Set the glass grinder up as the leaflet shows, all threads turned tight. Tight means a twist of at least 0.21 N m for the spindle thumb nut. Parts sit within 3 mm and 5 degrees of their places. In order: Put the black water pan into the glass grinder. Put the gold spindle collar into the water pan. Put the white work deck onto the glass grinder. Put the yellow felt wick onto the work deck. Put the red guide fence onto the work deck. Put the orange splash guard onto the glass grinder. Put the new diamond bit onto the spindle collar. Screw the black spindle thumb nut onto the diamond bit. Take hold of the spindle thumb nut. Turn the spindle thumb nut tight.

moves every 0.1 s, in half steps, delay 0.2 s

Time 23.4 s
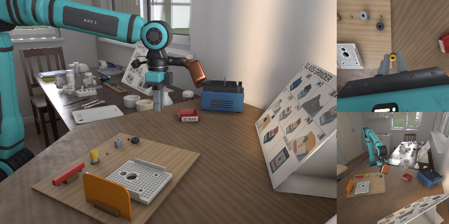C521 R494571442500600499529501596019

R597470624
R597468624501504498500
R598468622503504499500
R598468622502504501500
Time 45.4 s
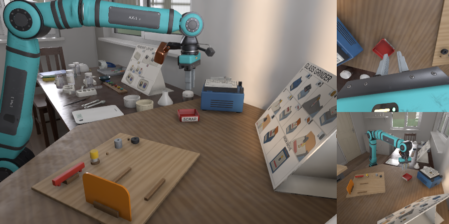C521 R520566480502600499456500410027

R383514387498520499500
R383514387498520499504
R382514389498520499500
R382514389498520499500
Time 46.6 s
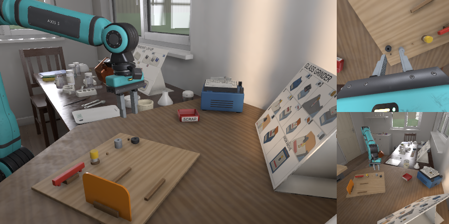C521 R467574429505600497430501428038

R405536407497516501500
R417546419497514501500
R439550439497512501500
R463546460
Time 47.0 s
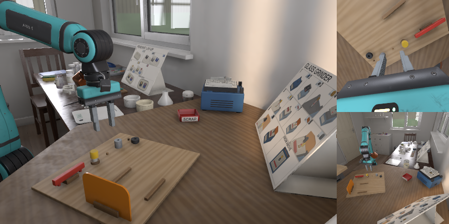C521 R452578414505600496424501435038

R481532479
R491518492
hold
hold
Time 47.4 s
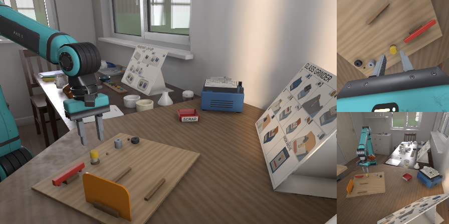C521 R446585407504600495421500438038

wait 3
R499498502
R501500503
hold
hold
R499498502
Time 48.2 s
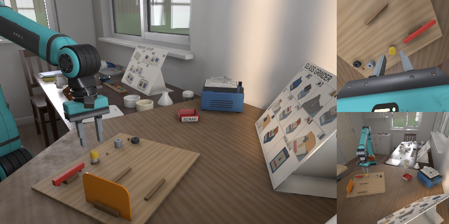C521 R445586407504600495421500438038

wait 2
R498508499
R498518499
R499534497
R501544498
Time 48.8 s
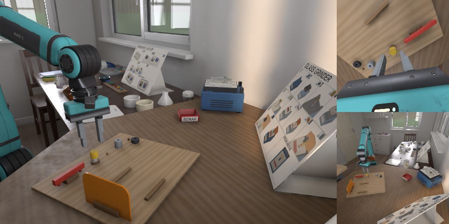C521 R446586407504600495421500438038

R501546498
R501540498
R498526499
hold
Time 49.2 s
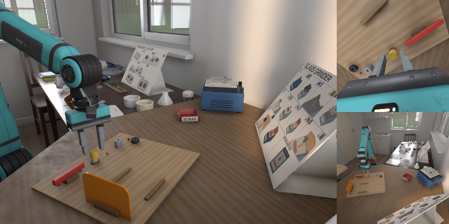C521 R446593407504600495421500438038

R497504501
R499500502500500500462
R499498502
hold
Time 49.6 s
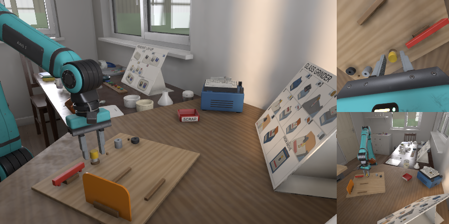C521 R446596407504600495421500438038

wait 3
R498484499
R499468502
R511444511501498498500
R524428525500496500500
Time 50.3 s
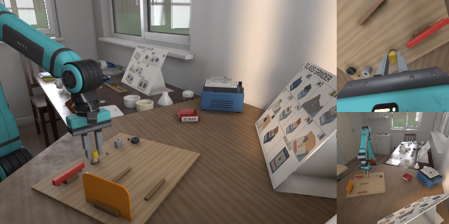C521 R446595407504600495421500438023

R551422550498492499500
R573428573500488500500
R593440592500486500500
R602452602501484498500
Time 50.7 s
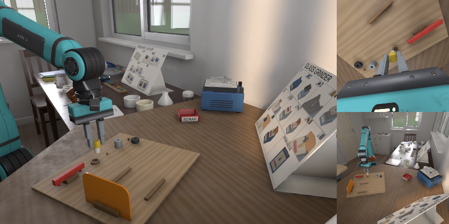C521 R449586409504600495422500437023

R607462606501482498500
R608468609501482498500
R610468610501482498500
R610468610503482499500
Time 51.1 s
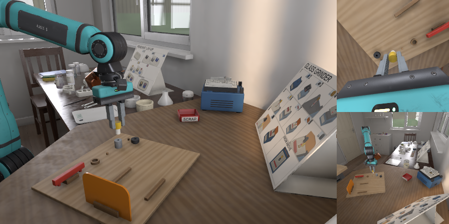C521 R464578423504600494427499432023

R610468608503482499500
R610470608503482499500
R610470608501482498500
R610470610501482498500
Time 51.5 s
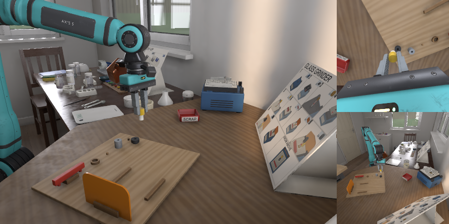C521 R480574440505600495434500425023

R610470610500482500500
R610470608500482500500
R610470608501482498500
R610470608501482498500
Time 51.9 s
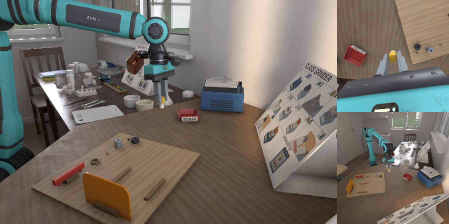C521 R497569456505600496441500419023

R609468607501482498500
R609468607501482498500
R609468607503482499500
R609470607503482499500
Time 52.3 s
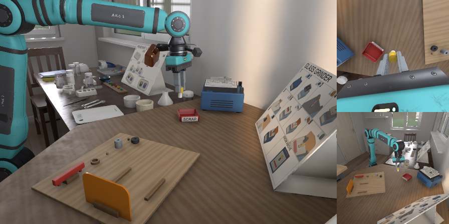C521 R514565472506600496449499414023

R609470607500482500500
R608470605500484500500
R609468607501484498500
R608468605501484498500
